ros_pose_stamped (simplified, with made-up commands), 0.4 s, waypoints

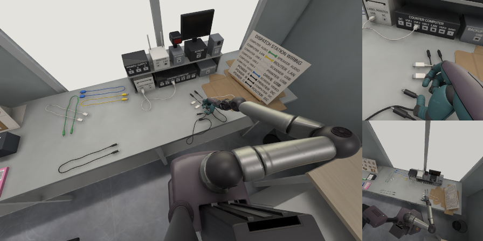R 459 -54 41, -9 48 -87, 98 17 0, 8, tips 18 30 107, 18 64 108, 6 43 74, -10 40 66, -22 39 60. Base. Head -6 61. Camera 7 144 754, 48 -5 -87, -11 -99 0
pose: {position: {x: 0.4594, y: -0.0542, z: 0.0410}, orientation: {x: -0.622, y: -0.741, z: -0.161, w: 0.195}}
gripper: {position: 0.0084}
thumb: {thumb_x: 0.0176, thumb_y: 0.0300, thumb_z: 0.1067}
index: {index_x: 0.0181, index_y: 0.0635, index_z: 0.1076}
middle: {middle_x: 0.0064, middle_y: 0.0433, middle_z: 0.0743}
ring: {ring_x: -0.0098, ring_y: 0.0401, ring_z: 0.0659}
little: {little_x: -0.0216, little_y: 0.0389, little_z: 0.0597}
base: {forward: 0.0000, left: 0.0000, turn_left: 0.000}
head: {pan: -0.111, tilt: 1.061}

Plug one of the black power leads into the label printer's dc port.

pose: {position: {x: 0.4599, y: -0.0543, z: 0.0385}, orientation: {x: -0.622, y: -0.741, z: -0.161, w: 0.193}}
gripper: {position: 0.0086}
thumb: {thumb_x: 0.0177, thumb_y: 0.0298, thumb_z: 0.1069}
index: {index_x: 0.0181, index_y: 0.0636, index_z: 0.1077}
middle: {middle_x: 0.0056, middle_y: 0.0434, middle_z: 0.0742}
ring: {ring_x: -0.0099, ring_y: 0.0401, ring_z: 0.0666}
little: {little_x: -0.0214, little_y: 0.0389, little_z: 0.0598}
base: {forward: 0.0001, left: 0.0000, turn_left: 0.000}
